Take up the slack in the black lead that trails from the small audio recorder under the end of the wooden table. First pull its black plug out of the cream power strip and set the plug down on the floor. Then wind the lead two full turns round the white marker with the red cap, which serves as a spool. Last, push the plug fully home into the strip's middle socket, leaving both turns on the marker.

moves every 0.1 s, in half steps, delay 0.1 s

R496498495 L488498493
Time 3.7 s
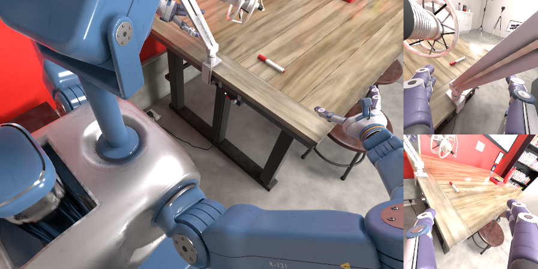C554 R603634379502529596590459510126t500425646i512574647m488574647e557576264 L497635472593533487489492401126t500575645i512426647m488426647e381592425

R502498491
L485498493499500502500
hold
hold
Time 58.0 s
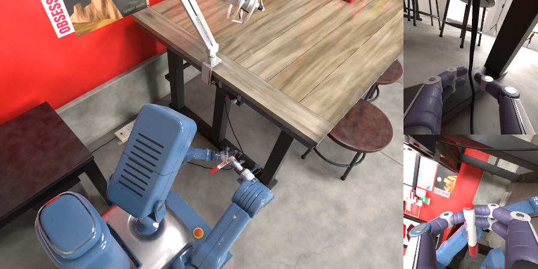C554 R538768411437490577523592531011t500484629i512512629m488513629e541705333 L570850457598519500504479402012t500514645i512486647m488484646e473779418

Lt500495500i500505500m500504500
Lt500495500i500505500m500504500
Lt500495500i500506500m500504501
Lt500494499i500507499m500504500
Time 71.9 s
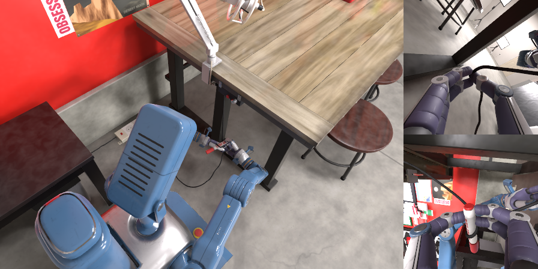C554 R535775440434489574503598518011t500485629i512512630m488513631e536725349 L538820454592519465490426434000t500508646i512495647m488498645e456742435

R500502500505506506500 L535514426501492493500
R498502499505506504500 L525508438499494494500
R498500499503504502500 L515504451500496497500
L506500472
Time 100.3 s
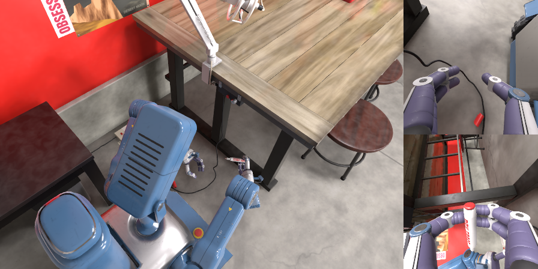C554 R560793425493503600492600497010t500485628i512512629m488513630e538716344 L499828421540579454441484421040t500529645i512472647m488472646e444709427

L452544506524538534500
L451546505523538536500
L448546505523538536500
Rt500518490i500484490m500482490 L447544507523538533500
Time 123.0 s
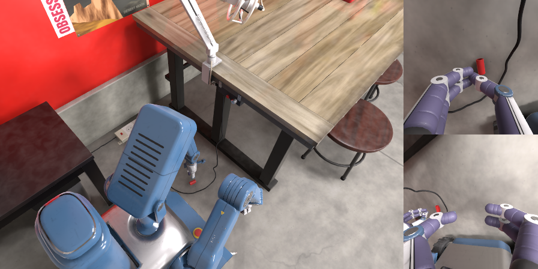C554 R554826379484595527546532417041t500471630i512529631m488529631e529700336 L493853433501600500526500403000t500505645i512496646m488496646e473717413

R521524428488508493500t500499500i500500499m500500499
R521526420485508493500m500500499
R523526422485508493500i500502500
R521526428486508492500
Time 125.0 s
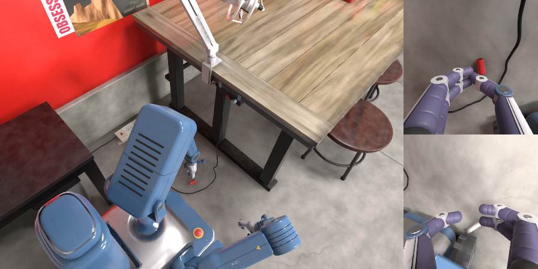C554 R563839346470593523584537459028t500476629i512521631m488521631e565710302 L493853433501600500526500403000t500505645i512496646m488496646e473717413

R501510483538430507500t500505498i500495498m500495498
R499512482541430506500t500499501i500500501m500500501
R499514479542432505500t500500501
R497516478543432503500i500502501
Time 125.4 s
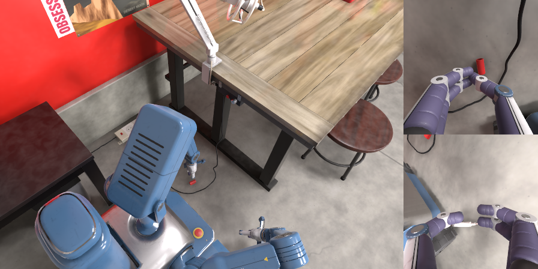C554 R563841343454584529589545509022t500479629i512519630m488519630e570717296 L493853433501600500526500403000t500505645i512496646m488496646e473717413

R496520476543432503500i500501500m500501500
R494520475543432503500
R494522475543432503500
R492522474543430503500
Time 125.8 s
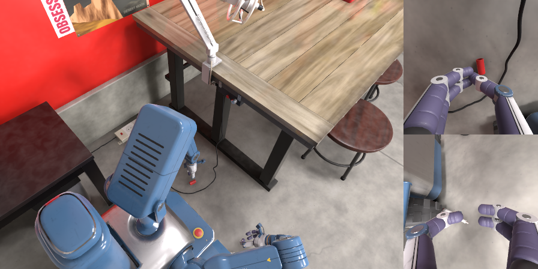C554 R562845338437573527569536563024t500479630i512520631m488520631e574727296 L493853433501600500526500403000t500505645i512496646m488496646e473717413

R491524475543432503500
R488524476543430503500
R490524477542432505500
R490524477542432505500
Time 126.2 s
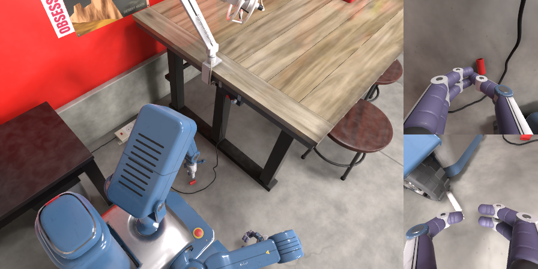C554 R560851333425565513527512596024t500479630i512520631m488520630e575737304 L493853433501600500526500403000t500505645i512496646m488496646e473717413

R492524478542434505500
R493522479539438505500
R495518484534448506500
R495514486528458506500
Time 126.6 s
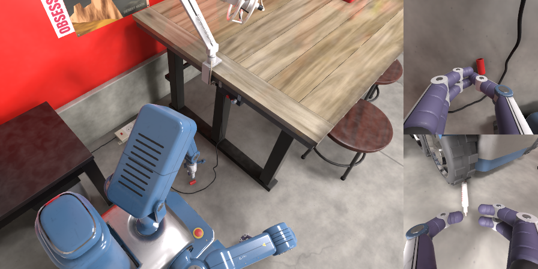C554 R558856328420559495481482597024t500479630i512520631m488520630e574746312 L493853433501600500526500403000t500505645i512496646m488496646e473717413

R497510488521468506500
R499506492515476504500
R498502496507488501500
hold
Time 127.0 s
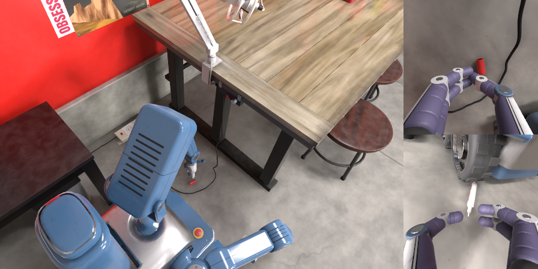C554 R558858326420558485461468587024t500479630i512520631m488520630e572751316 L493853433501600500526500403000t500505645i512496646m488496646e473717413

R498498499500500500500
hold
Li500501500m500501500
Lt500508503i500491503m500491503
Lt500527509i500474507m500474507
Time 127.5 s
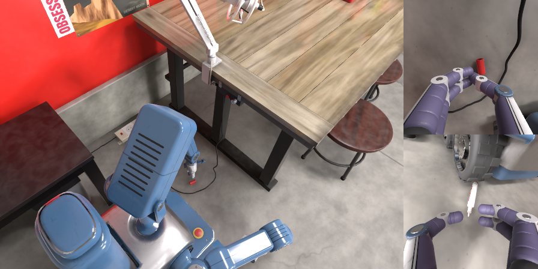C554 R558858326420558485461468586024t500479630i512520631m488520630e572751317 L493853433501600500526500403000t500505645i512496646m488496646e473717413

Lt500551507i500448505m500448505
Lt500559499i500442499m500442499
Lt500545493i500456495m500456495
Lt500525493i500473493m500473493
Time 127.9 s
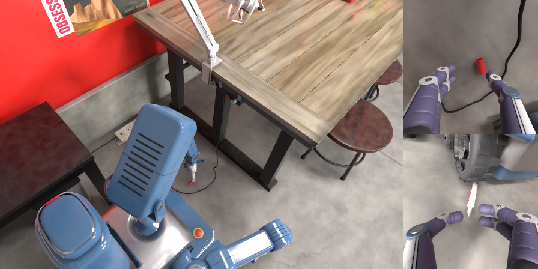C554 R558858326420558485461468586024t500479630i512520631m488520630e572751317 L493853433501600500526500403078t500549653i512453653m488453653e473717413

Lt500511496m500487496
hold
Lt500504499
Lt500495500i500507500m500507500
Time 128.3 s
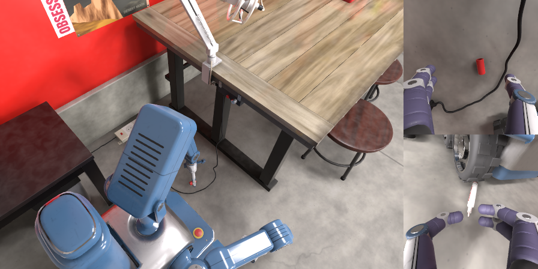C554 R558858326420558485461468586024t500479630i512520631m488520630e572751317 L493853433501600500526500403126t500574646i512427647m488427647e473717413

R494502498 L501500496500496500500t500488500i500512500m500512500
R487508497 L502500494500492500500i500512500
R482512497 L503502490500490500500t500491499i500511499m500510499
R480514497 L504502488500488500500t500493499i500511499m500510499
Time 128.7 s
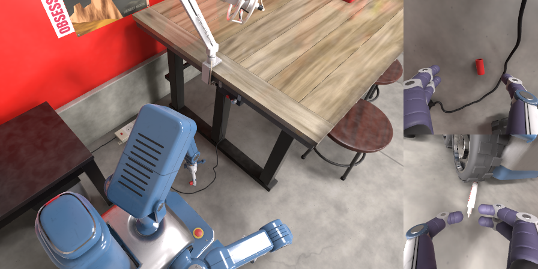C554 R557859326420558485461468586024t500479630i512520631m488520630e572752317 L493854432500600500528500404110t500565646i512438647m488437647e473717412

R475518496502500501500 L505504486500486500500t500494500i500512500m500511500
R474520495 L507504488500484500500t500494500i500513500m500512500
R474520495 L507504488500484500500t500493500i500513495m500512498
R475518496 L505504486500484500500t500492500i500512491m500512494
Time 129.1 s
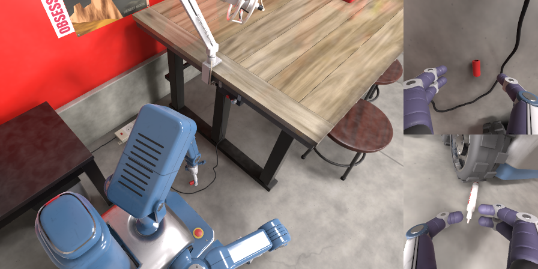C554 R551864325419557485461467586024t500479630i512520631m488520630e571755319 L494855430500600500539500408087t500556646i512453646m488451647e477719410

R481518495 L505504486500486500500t500492500i500513485m500513488
R487516497 L503502490498490499500t500491498i500511488m500512486
R491512498 L503500492498492499500t500491495i500510493m500511490
R494508498 L502500494500494500500t500490491i500508498m500510495
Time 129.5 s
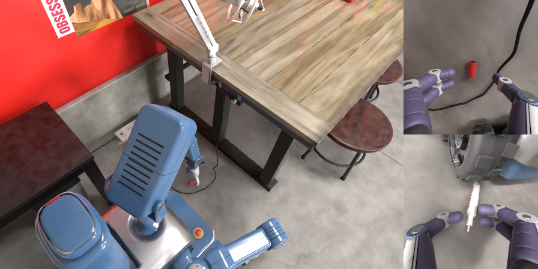C554 R548867324419557485461467586024t500479630i512520631m488520630e571757319 L495856428500600500547500412064t500548646i512468633m488466636e478719408

Lt500490487m500504498
Lt500488488m500505499
Lt500490492
Lt500492497
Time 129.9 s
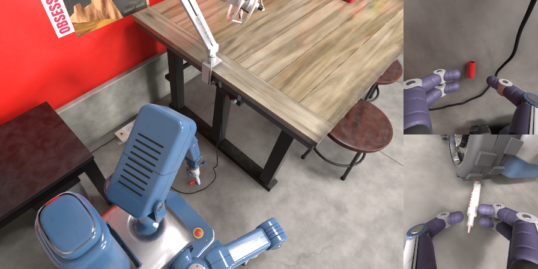C554 R548868324420558485461468586023t500480629i512520631m488520630e571757320 L495856427500600500549500413042t500534633i512476631m488474631e479720408

Rt500499501 Lt500494499
Lt500505503i500502499m500502499
Rt500505501i500495500m500495500 Lt500498500i500501500m500501500
Rt500505500
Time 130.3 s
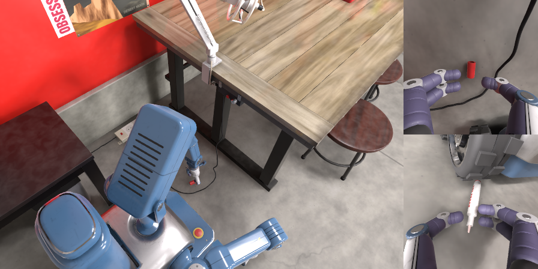C554 R548868324420558485461468586023t500480629i512520631m488520630e571757320 L495856427500600500549500413033t500527630i512476631m488476630e479720408

Rt500505500i500495500m500495500
Rt500504500i500495500m500495500
Ri500495500m500495500
Rt500503500i500495500m500495500
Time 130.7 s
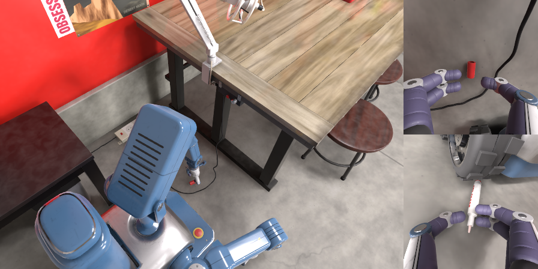C554 R548868324420558485461468586013t500484630i512514631m488514631e571757320 L495856427500600500549500413031t500525630i512477631m488477630e479720408

Rt500504499i500495500m500495500
Rt500505499i500495500m500495500
Ri500495500m500495500
Rt500499500i500495500m500495500
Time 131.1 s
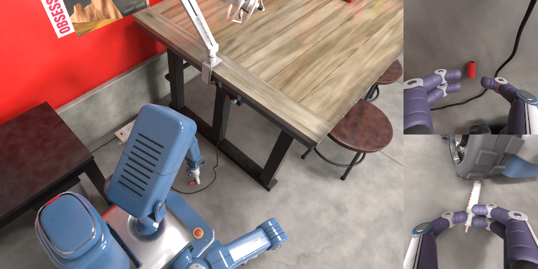C554 R548869324420558485461468586005t500487630i512508631m488509631e571758320 L495856427500600500549500413031t500525630i512477631m488477630e479720408

Rt500501499i500500499m500499499
Rt500503497i500499498m500498498
hold
Rt500505498i500498499m500496499
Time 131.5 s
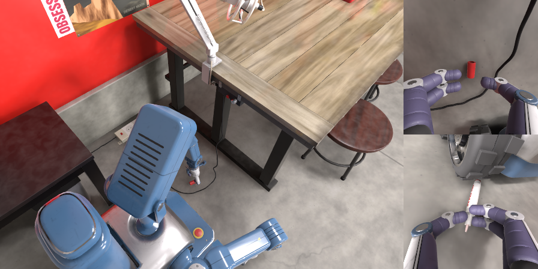C554 R548869324419557485461467586003t500487629i512506630m488508630e571758320 L495856427500600500549500413031t500525630i512477631m488477630e479719408

Rt500505498i500498499
Rt500506498i500498499m500495498
Ri500498499
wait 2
Rm500493497
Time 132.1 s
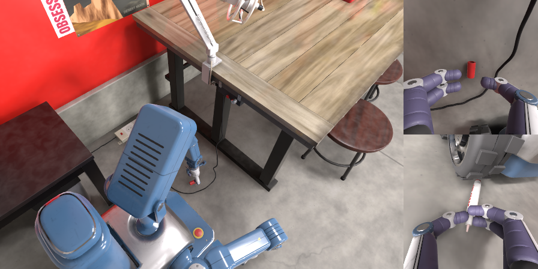C554 R548869324419557486461467586001t500488629i512503628m488509631e571758320 L495856427500600500549500413031t500525630i512477631m488477630e479719408

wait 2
R503498500
R509496502
R516496502
R522498504
R529498505
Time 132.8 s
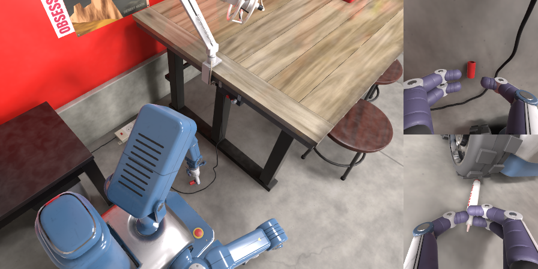C554 R550868325419557485461467586001t500488630i512503628m488509631e571759319 L495856427500600500549500413031t500525630i512477631m488477630e479719408

R537498508500502500500
R542498507500508500500
R542498507500516500500
R539498508500522500500
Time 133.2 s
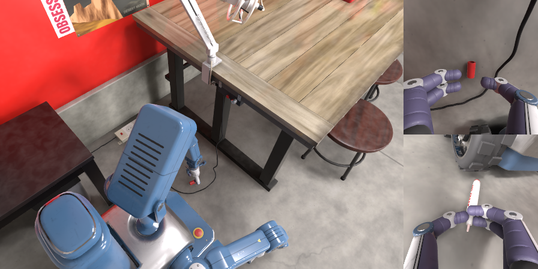C554 R557869326419557487463467587001t500488630i512503628m488509631e571762318 L495856427500600500549500413031t500525630i512477631m488477630e479719408

R534498509500526500500
R533496510501530498500
R531498509501530498500
R534498509500530500500
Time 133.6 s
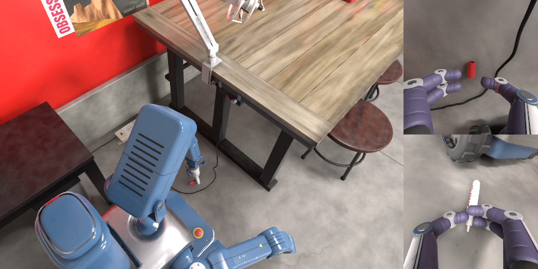C554 R565868329418557503480467592001t500488630i512503628m488509631e573765313 L495856427500600500549500413031t500525630i512477631m488477630e479719408

R531498509500530500500
R529496508500530500500
R529496508500530500500
R528498506501530498500
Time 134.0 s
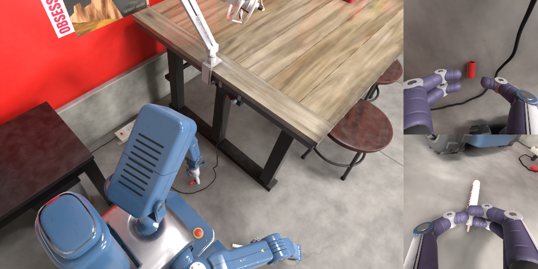C554 R572868332420557520501467595001t500488630i512503628m488509631e574767308 L495856427500600500549500413031t500525630i512477631m488477630e479719408

R522498507501530498500
R521498506500530500500
R519496505500530500500
R520496503500530500500
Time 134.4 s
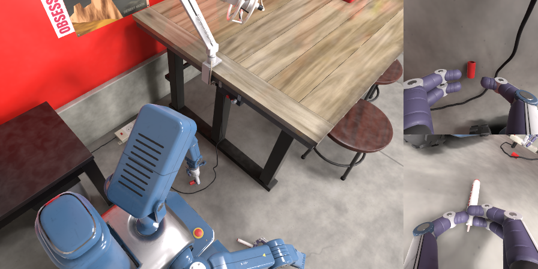C554 R578869334427557538522467592001t500488630i512503628m488509631e576768303 L495856427500600500549500413031t500525630i512477631m488477630e479719408

R521496506500530500500
R521498506498530499500
R519498505500530497500
R518498503501528498500m500492495
